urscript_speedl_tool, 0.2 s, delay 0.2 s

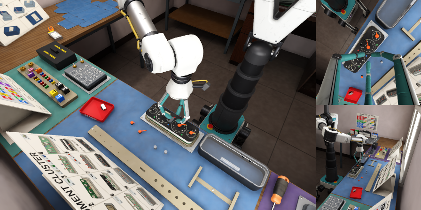R 69 567 389, 0 100 0, -51 0 -86, 26, tips 0 -20 198, 15 9 197, -18 10 198. Base. Camera 684, 0 79 62, 100 0 0

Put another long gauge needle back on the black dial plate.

speedl(in_tool([-0.198, 0.102, 0.097, -0.01, -0.02, -0.19]), a=5)
rq_move(201)
set_thumb([0.000, 0.000, 0.000])
set_index([0.000, 0.000, 0.000])
set_middle([0.000, 0.000, 0.000])
set_base([0.000, 0.000, 0.00])
